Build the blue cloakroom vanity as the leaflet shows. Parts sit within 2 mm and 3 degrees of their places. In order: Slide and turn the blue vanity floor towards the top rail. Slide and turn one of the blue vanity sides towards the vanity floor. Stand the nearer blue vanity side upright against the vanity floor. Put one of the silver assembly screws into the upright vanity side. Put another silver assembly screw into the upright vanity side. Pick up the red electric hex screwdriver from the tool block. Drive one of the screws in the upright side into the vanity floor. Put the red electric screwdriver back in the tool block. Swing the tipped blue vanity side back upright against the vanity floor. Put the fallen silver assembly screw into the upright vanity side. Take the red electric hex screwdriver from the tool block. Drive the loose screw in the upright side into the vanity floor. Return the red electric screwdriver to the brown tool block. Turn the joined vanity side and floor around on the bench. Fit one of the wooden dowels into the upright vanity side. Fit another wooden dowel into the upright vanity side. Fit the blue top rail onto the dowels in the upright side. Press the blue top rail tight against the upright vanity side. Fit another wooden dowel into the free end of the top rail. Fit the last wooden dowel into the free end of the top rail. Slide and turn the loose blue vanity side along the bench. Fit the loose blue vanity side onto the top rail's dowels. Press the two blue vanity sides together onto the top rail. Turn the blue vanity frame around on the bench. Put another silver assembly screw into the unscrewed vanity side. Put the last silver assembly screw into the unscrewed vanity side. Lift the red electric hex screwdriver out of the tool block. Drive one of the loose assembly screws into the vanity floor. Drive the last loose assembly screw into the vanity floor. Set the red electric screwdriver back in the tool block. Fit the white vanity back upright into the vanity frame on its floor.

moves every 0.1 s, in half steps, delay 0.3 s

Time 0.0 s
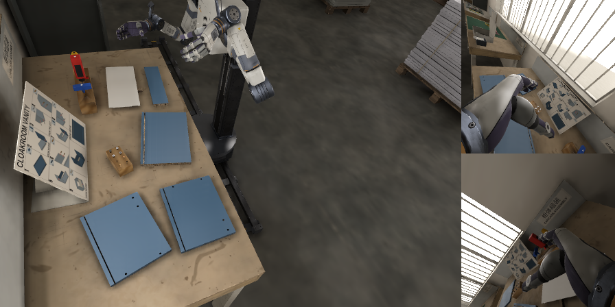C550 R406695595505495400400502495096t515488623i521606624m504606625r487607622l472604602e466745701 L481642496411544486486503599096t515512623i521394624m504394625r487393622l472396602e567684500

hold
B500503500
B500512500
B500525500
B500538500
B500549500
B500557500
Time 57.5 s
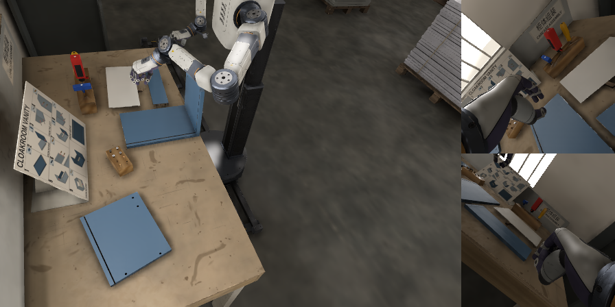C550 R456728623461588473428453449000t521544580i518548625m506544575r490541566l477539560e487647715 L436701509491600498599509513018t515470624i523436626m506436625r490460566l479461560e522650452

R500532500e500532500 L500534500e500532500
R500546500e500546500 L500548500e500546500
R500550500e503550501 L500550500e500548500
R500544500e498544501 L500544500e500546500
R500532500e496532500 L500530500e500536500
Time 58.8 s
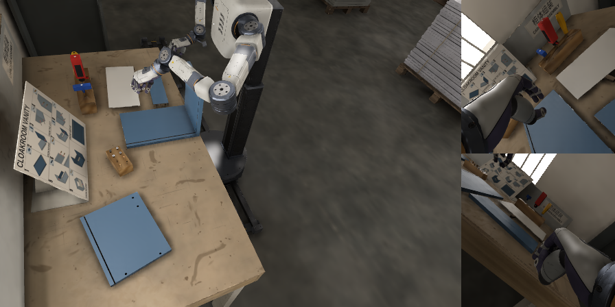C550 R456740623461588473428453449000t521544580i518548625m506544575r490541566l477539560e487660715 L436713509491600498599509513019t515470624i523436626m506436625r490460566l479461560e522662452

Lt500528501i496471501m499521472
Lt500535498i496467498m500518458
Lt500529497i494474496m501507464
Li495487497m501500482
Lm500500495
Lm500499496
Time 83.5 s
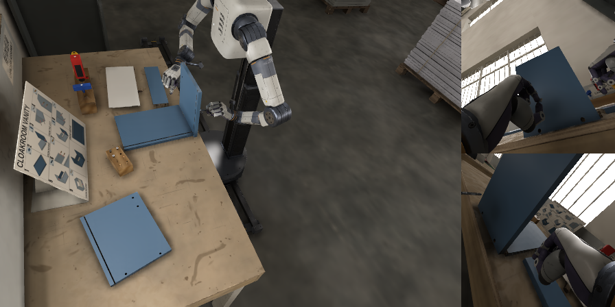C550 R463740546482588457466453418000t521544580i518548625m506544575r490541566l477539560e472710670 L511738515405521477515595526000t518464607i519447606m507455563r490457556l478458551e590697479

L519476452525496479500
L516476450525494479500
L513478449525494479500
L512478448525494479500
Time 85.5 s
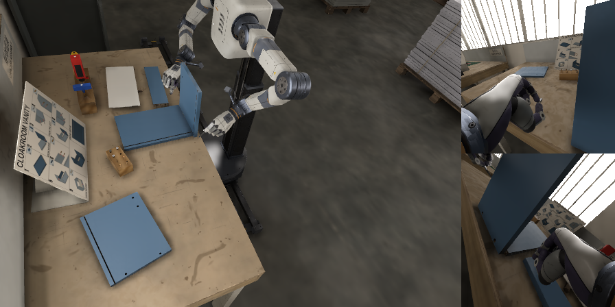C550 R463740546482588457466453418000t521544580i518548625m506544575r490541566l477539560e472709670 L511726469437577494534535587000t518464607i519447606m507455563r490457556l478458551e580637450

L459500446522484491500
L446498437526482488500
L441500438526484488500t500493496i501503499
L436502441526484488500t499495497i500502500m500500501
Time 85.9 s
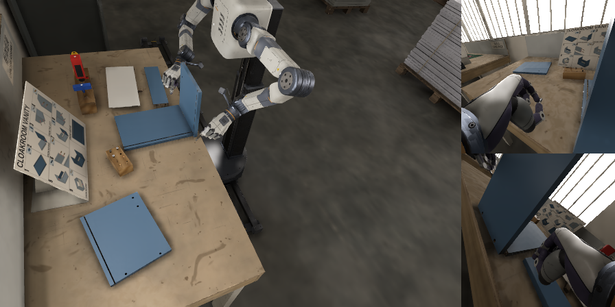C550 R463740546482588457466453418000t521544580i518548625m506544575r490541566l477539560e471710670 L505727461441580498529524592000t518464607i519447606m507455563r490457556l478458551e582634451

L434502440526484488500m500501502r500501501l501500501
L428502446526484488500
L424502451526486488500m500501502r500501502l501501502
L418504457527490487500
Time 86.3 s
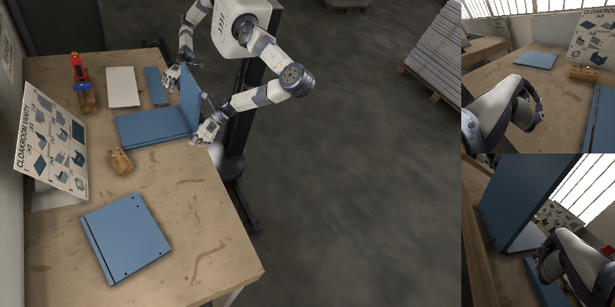C550 R463740546482588457466453418000t521544580i518548625m506544575r490541566l477539560e471710670 L492727450447585507520505598000t517464607i519447606m507455563r490457556l478458551e581634451

L416502461527492487500
L410502467528496485500
L409502472528498485500
L406502479527500483500
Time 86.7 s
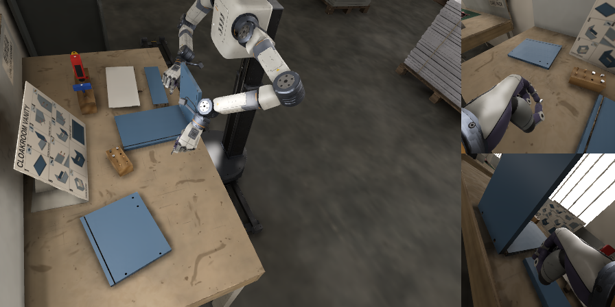C550 R463740546482588457466453418000t521544580i518548625m506544575r490541566l477539560e471710670 L476728441453586519512485598000t517464607i519447607m507456565r490458558l479459553e575645448

L408502485524502482500
L406500491523506481500
L407500495523508481500
L406498501522510479500
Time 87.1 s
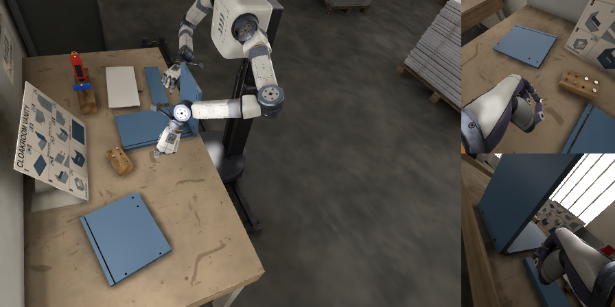C550 R463740546481588457466453418000t521544580i518548625m506544575r490541566l477539560e471710670 L458728437463586535509466594000t517464607i519447607m507456565r490458558l479459553e560660447

L409498506521510477500
L408496508518512477500
L414500507517512478500
L426504507514510481500
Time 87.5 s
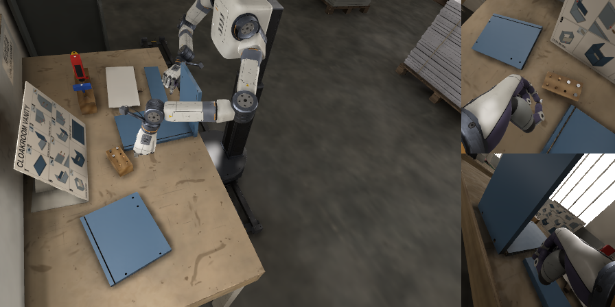C550 R463740546481588457466453418000t521544580i518548625m506544575r490541566l477539560e472710670 L440727438479583551509450586000t517464607i519447607m507456565r490458558l479459553e534669450

L447512505512506485500
L471522502
L487526499502502496500
L498526497
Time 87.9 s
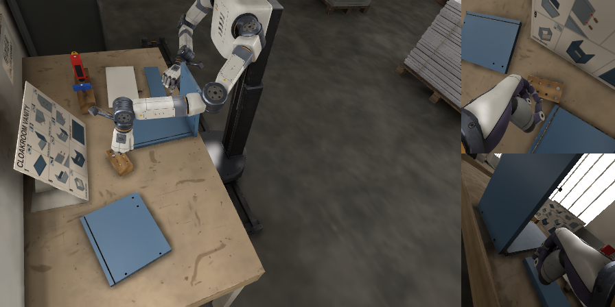C550 R463740546482588457466453418000t521544580i518548625m506544575r490541566l477539560e472710670 L425728440494579561508439579000t517464607i519447607m507456565r490458558l479459553e509669460

L501518497
hold
hold
L500500500
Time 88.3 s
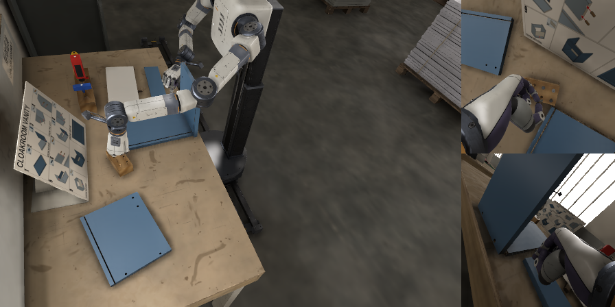C550 R463740546482588457466453418000t521544580i518548625m506544575r490541566l477539560e471710670 L424732440496578562507438578000t517464607i519447607m507456565r490458558l479459553e503669463

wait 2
L500502500497498502500
L499504498493498504500
L501504497490500506500e522500486
L499504498491502508500
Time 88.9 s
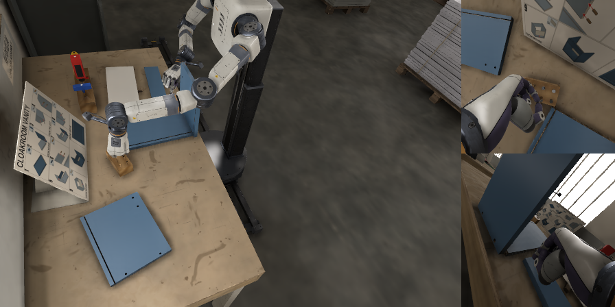C550 R463740546482588457466453418000t521544580i518548625m506544575r490541566l477539560e471710670 L424733440496579562507439579000t517464607i519447607m507456565r490458558l479459553e504670463

L500502500494500506500
L500502500
hold
hold
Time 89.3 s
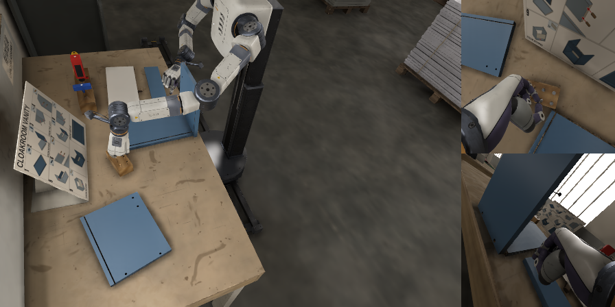C550 R463740546482588457466453418000t521544580i518548625m506544575r490541566l477539560e472709670 L423734439492582557510444582000t517464607i519447607m507456565r490458558l479459553e508670461

hold
L500500500
L500502500
L500504500
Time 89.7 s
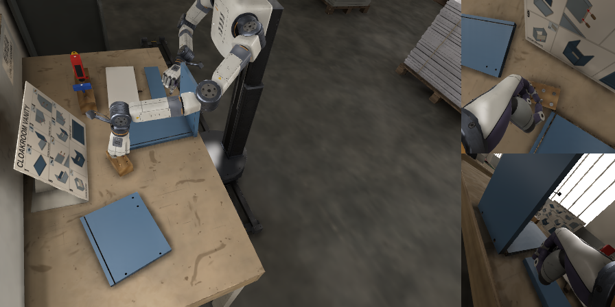C550 R463740546482588457466453418000t521544580i518548625m506544575r490541566l477539560e472709670 L423734439491582557510444582000t517464607i519447607m507456565r490458558l479459553e508670461

L500508500t501495498i501503499m500500501r500500501
L500508500
L500508500
L500506500
L500506500
L498504501
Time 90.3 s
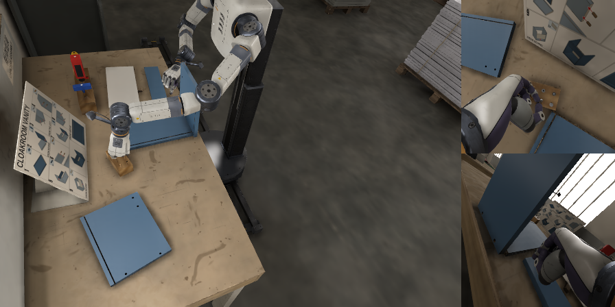C550 R463740546482588457466453418000t521544580i518548625m506544575r490541566l477539560e472709670 L423735439492582557510444582000t517464607i520447607m507456566r490458559l479460553e508671461

L498504501
hold
hold
L500500500
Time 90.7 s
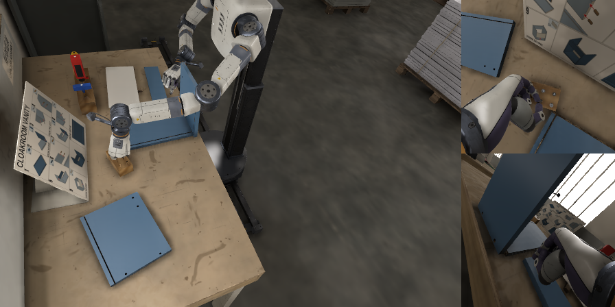C550 R463740546482588457466453418000t521544580i518548625m506544575r490541566l477539560e472709670 L423736439492582557510444582000t517464608i520447607m507456566r490458559l479460553e508671461

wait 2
L500504500
L500510500
L501512502
L501512502
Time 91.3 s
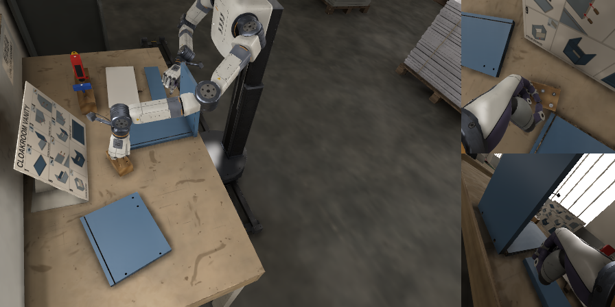C550 R463740546482588457466453418000t521544580i518548625m506544575r490541566l477539560e472709670 L423737439491582557510444582000t517464608i520447607m507456566r490458559l479460553e508671461

L503512501
L502512499
hold
L500502500
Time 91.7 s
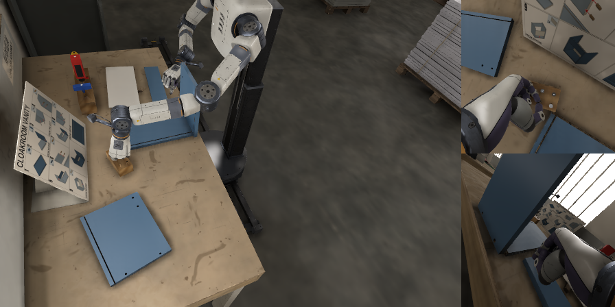C550 R463740546482588457466453418000t521544580i518548625m506544575r490541566l477539560e472709670 L423739440491582557510444582000t517464608i520447607m507456566r490458559l479460553e508672462

hold
hold
hold
Lt500498499i500502499
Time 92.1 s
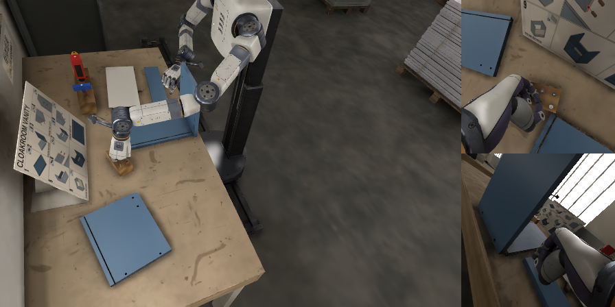C550 R463740546482588457466453418000t521544580i518548625m506544575r490541566l477539560e472709670 L424740440492582557510444582000t517464608i520447607m507456566r490458559l479460553e508673462

Lt500500501i500501500
Lt500502500i500498500
Lt500504500i500495500
Lt500508500i499491500m500500502r500501502l500500501
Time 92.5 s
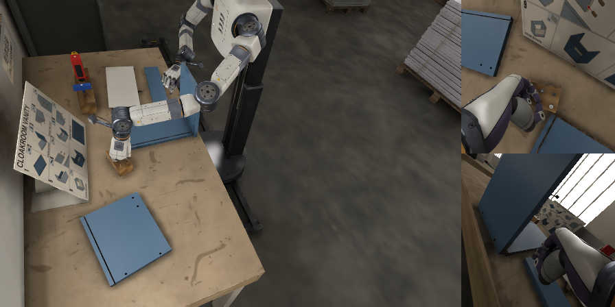C550 R463740546482588457466453418000t521544580i518548625m506544575r490541566l477539560e472709670 L424740440492582557510444582000t517464608i520447607m507456566r490458559l479460553e508673462

Lt500504499i498491501m500500505r500500502
Li498492502m500500506r500500503l500500502
Lt500499499i498493502m500500505r500500503
Ll500500502
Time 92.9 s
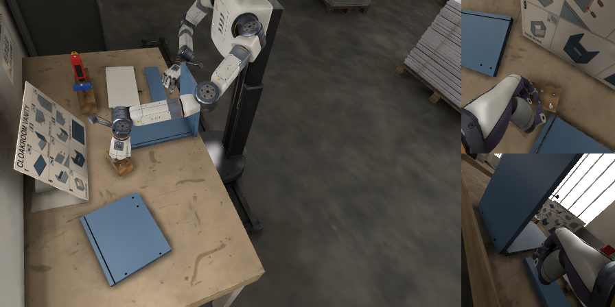C550 R463740546482588457466453419000t521544580i518548625m506544575r490541566l477539560e472709670 L423740440491582557510444582007t517471608i519441606m507456568r490459561l478460554e508673462

Li498495501m500500502r500500502
Lr500500502l500500502
hold
L503492498r500501501
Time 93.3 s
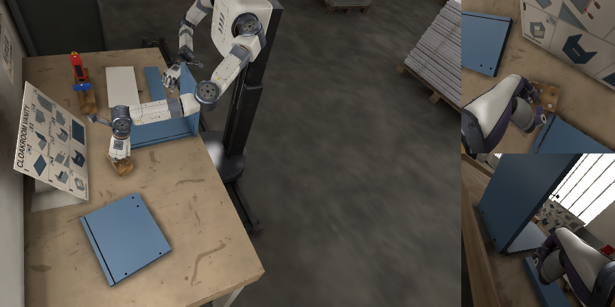C550 R463740546482588457466453419000t521544580i518548625m506544575r490541566l477539560e472709670 L423739440491582556510445583008t517469607i518437607m507457573r490459564l478460556e508672462

L503464498r500501501l500500501
L501438497
L500426500500500500500i500503500
L500440500l501501501
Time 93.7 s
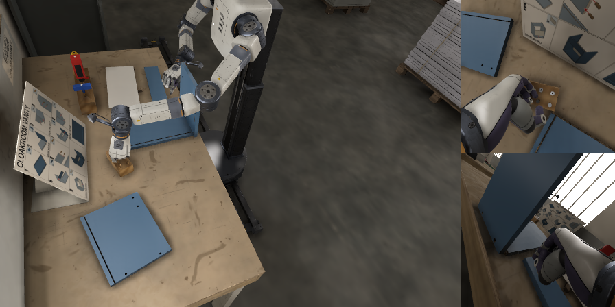C550 R463740546482588457466453418000t521544580i518548625m506544575r490541566l477539560e472709670 L424737440492582556510444583010t517470607i517433608m507457574r490459565l478460558e509672461

L501468502
L500492500
hold
hold
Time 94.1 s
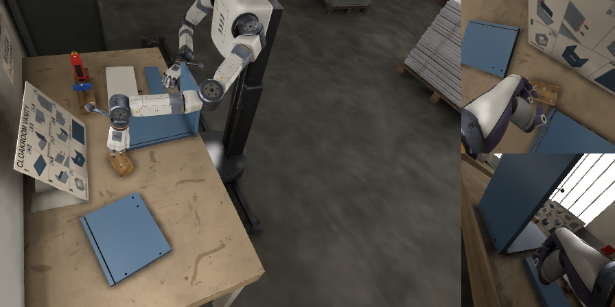C550 R463740546482588457466453419000t521544580i518548625m506544575r490541566l477539560e472709670 L424725440492582556510445583008t517470607i517436608m507457574r490460566l479460559e510668459

hold
hold
hold
Li500501499
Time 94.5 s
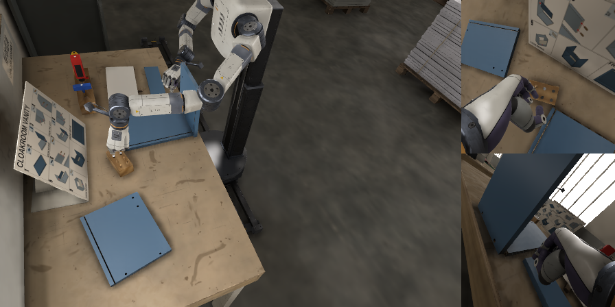C550 R463740546482588457466453418000t521544580i518548625m506544575r490541566l477539560e472709670 L424725440492582556510444583008t517470607i517436608m507457574r490460566l479461559e510668459

Lt505497501i500497501m500500502
Lt526485502i498482509m499497520r500501508l500500502
Lt543468494i500452508m496469546r498488538l499499519
Lt541453480i506433492m497416540r493444553l491476541
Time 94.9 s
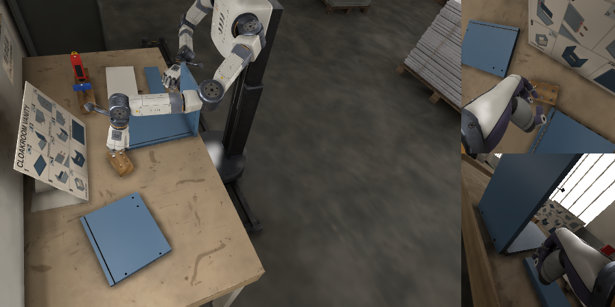C550 R463740546482588457466453418000t521544580i518548625m506544575r490541566l477539560e472709670 L424725440492582556510444583008t518469607i518436608m507457575r490460566l479461559e510668459

Lt519447469i507444480m499401508r493401524l482433533
Lt493455470i509471482r495412492l480422506
Lt488475483i505492493m502472484r499462485l488451490
Lt494492494i502504504m501492494r500491493l497484489
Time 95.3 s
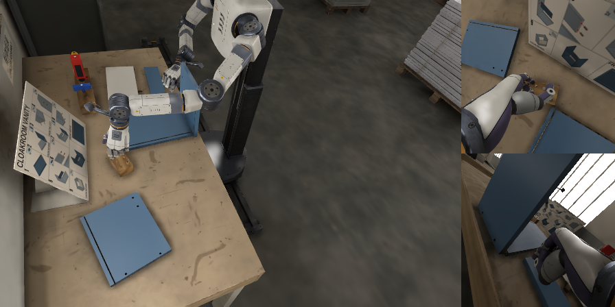C550 R463740546482588457466453418000t521544580i518548625m506544575r490541566l477539560e472709670 L424725440492582556510444583034t569422591i521367607m503379623r484404622l471434602e510668459

Lt499507505i494527521m499522513r500510507l500499499
Lt495522512i490558528m499571515r502548515l503523511
Lt483536512i494579518m501597480r506588492l513562505
Lt471544502i498561505m503573452r507580455l517571477
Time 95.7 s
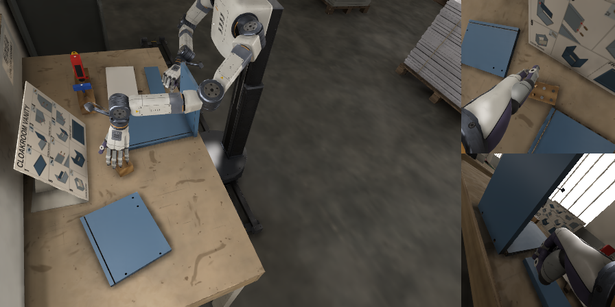C550 R463740546482588457466453418000t521544580i518548625m506544575r490541566l477539560e472709670 L424725440492582556510444583022t558399576i524367608m504357612r483365606l459384592e510668459

Lt472534496i500532497m502531456r503543451l512548457
Lt482522495l508516468
Lt491510497i500503499m500501494l503502488
Lt496504498i500503499m500500498r500500495l501500495
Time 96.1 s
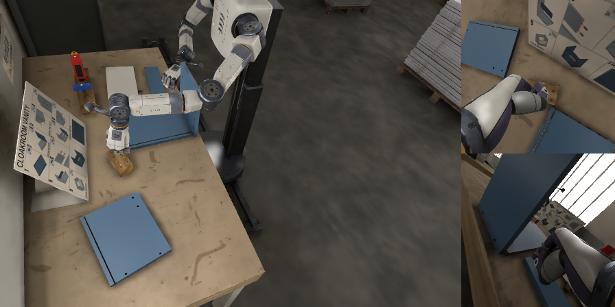C550 R463740546482588457466453418000t521544580i518548625m506544575r490541566l477539560e472709670 L424725440492582556510444583000t531445585i517446626m506456580r490460576l475460575e510668459

R490502492500498500500 L498502504498504501500t498503498i500503499l500499496
R477502482500496500500 L495504508494510506500
R456504464500492500500 L492508514490520511500i500502500
R436510448502486499500 L492510521488528515500i500502500
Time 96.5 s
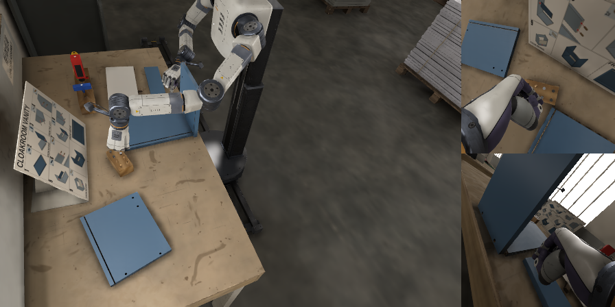C550 R463740545482588457466453418000t521544580i518548625m506544575r490541566l477539560e471709669 L424725440492582556510445583000t521455581i517449625m506456574r490460567l478462561e510668459

R423512438502484499500 L488514526486532516500
R420510434502484499500 L488514526485532517500
R426512440502486499500 L489514528484534520500e529508489
R436514448502488499500 L491512527484534520500
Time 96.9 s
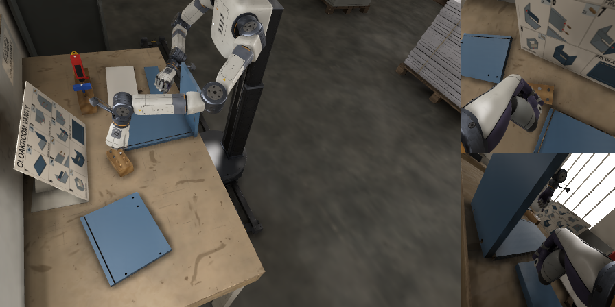C550 R452742536485589456473454416000t521544580i518548625m506544575r490541566l477539560e459705661 L422727443493586551529453583000t521456580i517452625m506456574r490460566l478461560e514670457

R451520460500490500500 L493512526486534519500
R466522472500492500500 L491512527485534517500
R481528486 L490512525485532517500
R491532494 L491514527483532518500
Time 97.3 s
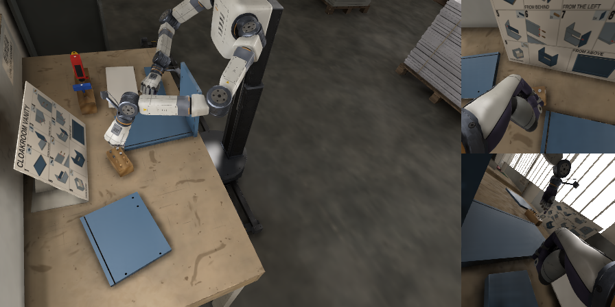C550 R438745526490589456480455413000t521544580i518548625m506544575r490541566l477539560e447698649 L420730449493590543554467578000t521456580i517453624m506456574r490460566l478461560e520672456

R499530498 L491512527484534520500
R501522502 L491512527486534519500
R501514502 L490512525486532519500
L491514527485532517500
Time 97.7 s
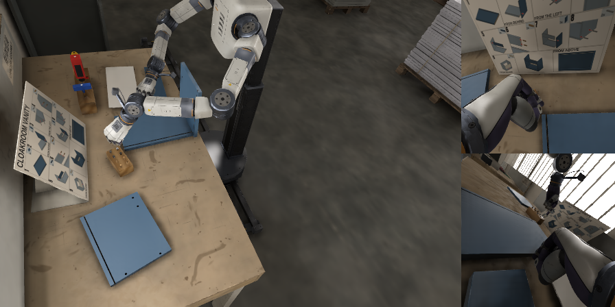C550 R436751523491589456482455413000t521544580i518548625m506544575r490541566l477539560e447698646 L418733454491594534574484566000t521456580i517453624m506456574r490460566l478461560e524674455

L491514527485534517500
L490514525484534520500
L492514524484534520500
L493514526486532519500
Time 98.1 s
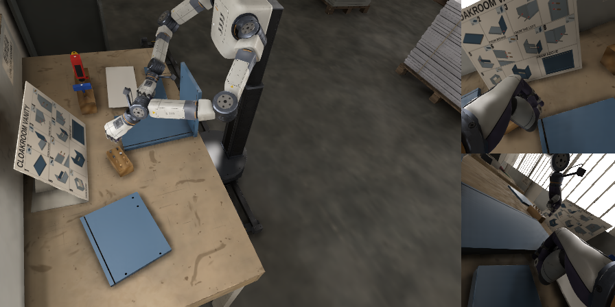C550 R436753524491589456482455413000t521544580i518548625m506544575r490541566l477539560e447699646 L416736459486595527588499547000t521456580i517453624m506456574r490460566l478461560e526677455

L491514527485532517500
L491514527485534517500e500500500
R500500500 L491514527485534517500e496498500
L492514524484534520500e496498500
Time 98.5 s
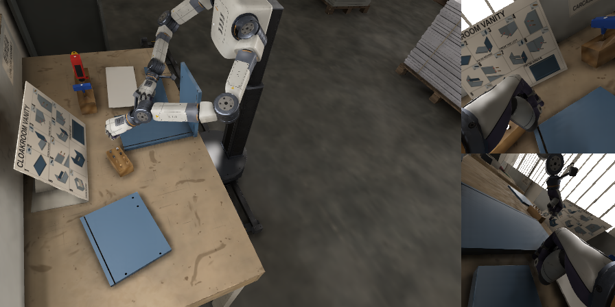C550 R436753524491589456482455413000t521544580i518548625m506544575r490541566l477539560e447699646 L414738463479596520596515525000t521456580i517453624m506456574r490460566l478461560e528679456

L492514524484532520500e498504504
L492514524484534520500e496514509
L492514524485532517500
L492516524486532516500
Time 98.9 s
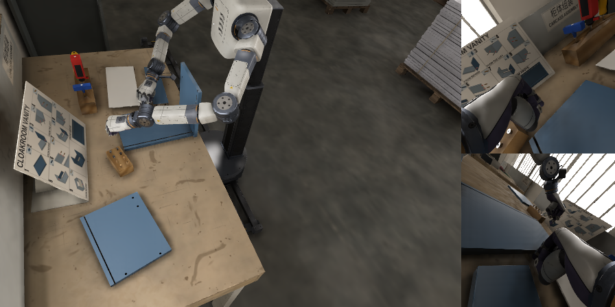C550 R436753524491589456482455413000t521544580i518548625m506544575r490541566l477539560e448699646 L412741469471594515596529500000t521456580i517453624m506456574r490460566l478461560e527678456

L494522520487526513500
L495526515490520511500
L498530508493512507500
L499536503
